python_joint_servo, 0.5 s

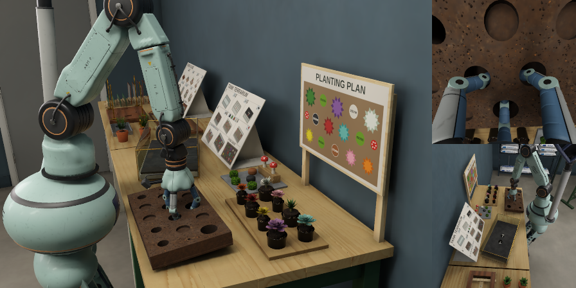R joints 33 28 137 14 11 -106, 271 -182 40, 1 0 -100, 51 86 0, 37, tips 0 -27 145, 27 14 146, -19 12 144. Torso joints 317. Base. Camera 60 -1293 626, 27 91 -32, 95 -30 -4
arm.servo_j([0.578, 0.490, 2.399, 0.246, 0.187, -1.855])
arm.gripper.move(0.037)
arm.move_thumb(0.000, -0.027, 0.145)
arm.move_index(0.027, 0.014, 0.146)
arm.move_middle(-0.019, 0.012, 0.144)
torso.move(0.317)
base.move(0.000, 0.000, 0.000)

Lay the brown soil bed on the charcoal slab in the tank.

arm.servo_j([0.503, 0.265, 2.421, 0.097, 0.392, -1.609])
arm.gripper.move(0.022)
arm.move_thumb(0.000, 0.003, 0.129)
arm.move_index(-0.010, -0.013, 0.119)
arm.move_middle(0.010, -0.005, 0.124)
